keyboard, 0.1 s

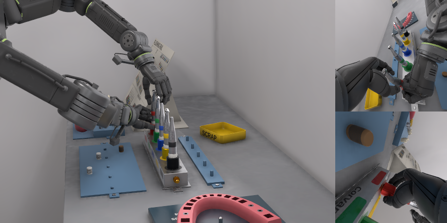R -51 458 1610, 88 42 25, -27 0 96, 23, tips 12 22 104, 20 59 106, 5 56 106, -9 35 47, -18 35 43. L -52 381 1611, 0 100 1, -69 -1 72, 29, tips 13 -18 105, 18 -60 106, 3 -60 105, -11 -60 102, -23 -60 92. Base. Camera 514, -1 25 97, 100 3 0

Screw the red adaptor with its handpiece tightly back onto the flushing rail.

R> e1 x15 L> a1 q5
